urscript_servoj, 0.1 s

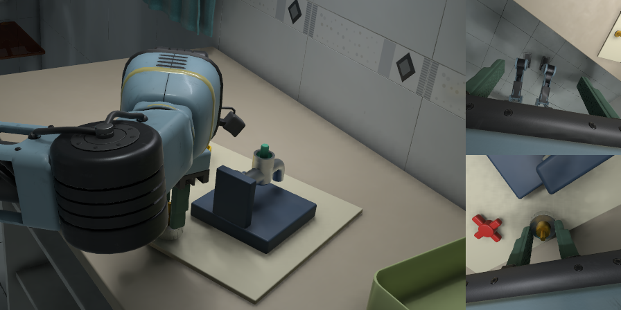R joints -12 103 48 115 98 -86 -127, 443 -424 42, -1 0 -100, -33 -94 0, 34. L joints 156 12 -77 88 -60 108 -96, 427 7 290, 0 0 -100, 0 -100 0, 110. Torso joints 263. Base. Camera -211 -945 603, 73 48 -48, 59 -80 10
servoj([-0.2063, 1.8022, 0.8301, 1.9989, 1.7101, -1.4974, -2.2088]) # right
rq_move(177) # right
servoj([2.7154, 0.2032, -1.3472, 1.5328, -1.0482, 1.8836, -1.6683]) # left
rq_move(0) # left
set_torso([0.263])
set_base([0.000, 0.000, 0.0000])

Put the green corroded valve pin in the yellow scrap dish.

servoj([-0.1921, 1.8024, 0.9078, 1.9851, 1.7420, -1.5770, -2.2114]) # right
rq_move(159) # right
servoj([2.7163, 0.2032, -1.3468, 1.5323, -1.0478, 1.8842, -1.6683]) # left
set_base([0.000, 0.000, 0.0001])
